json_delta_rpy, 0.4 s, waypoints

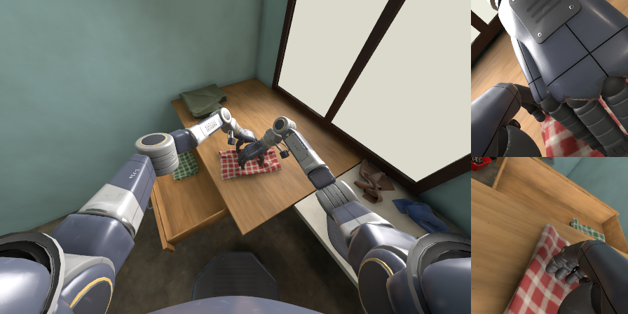R 533 -76 799, -1 1 -100, -17 98 1, 69, tips 15 4 125, 21 88 125, 4 88 125, -12 89 121, -27 91 109. L 629 -56 798, 0 -1 -100, -18 98 -1, 69, tips 15 -5 124, 24 -88 125, 6 -88 125, -10 -40 66, -22 -39 59. Base. Head 0 52. Camera 110 -1 1407, 61 0 -79, 0 -100 0

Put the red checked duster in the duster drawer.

{"right": {"position": {"x": -0.3, "y": -0.1, "z": -23.0}, "thumb": {"thumb_x": 0.1, "thumb_y": 0.1, "thumb_z": 0.0}, "index": {"index_x": 0.0, "index_y": 0.2, "index_z": 0.0}, "ring": {"ring_x": 0.0, "ring_y": 0.5, "ring_z": 0.0}, "little": {"little_x": 0.0, "little_y": 0.0, "little_z": 0.2}}, "left": {"position": {"x": 0.2, "y": -0.2, "z": -22.1}, "grip": 0.71, "thumb": {"thumb_x": 0.0, "thumb_y": -0.6, "thumb_z": -0.1}, "index": {"index_x": 0.0, "index_y": -0.2, "index_z": 0.0}, "middle": {"middle_x": 0.0, "middle_y": -0.2, "middle_z": 0.0}, "ring": {"ring_x": -0.1, "ring_y": -0.1, "ring_z": -0.8}, "little": {"little_x": 0.2, "little_y": 0.0, "little_z": 0.1}}}
